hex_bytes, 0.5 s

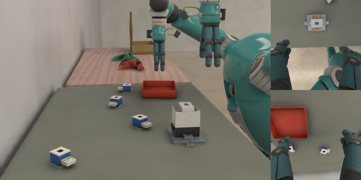R 88 229 1267, 0 100 0, -2 0 -100, 126, tips 0 -75 146, 12 74 147, -12 74 147. L 201 147 912, 0 100 0, 2 0 100, 126, tips 0 75 145, 12 -74 147, -12 -74 147. Base. Camera 1237, 0 26 97, 100 1 0

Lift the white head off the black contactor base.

800800800800800800000800800800800800800800800800800800800800800800000800800800800800800800800800818B90845
